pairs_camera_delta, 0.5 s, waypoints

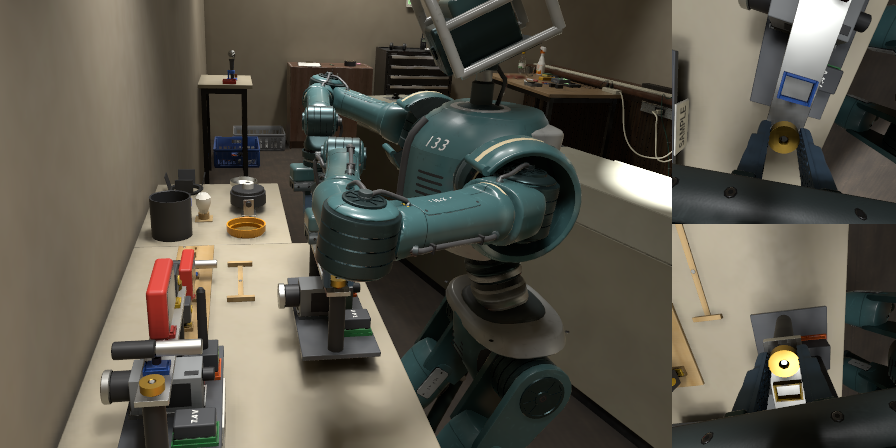R -39 -5 1265, -4 94 33, 96 -6 26, 28. L 3 91 1016, -4 94 35, 98 -4 21, 28. Base. Camera 628, 4 -94 -35

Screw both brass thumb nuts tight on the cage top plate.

R: position x=-1 y=+0 z=+0 rotation rx=+1.1 ry=-26.6 rz=-10.0 grip=+15 | L: position x=-1 y=+0 z=+0 rotation rx=+0.9 ry=-27.0 rz=-9.9 grip=+10 | base forward=+0 left=+0 turn_left=+0.0
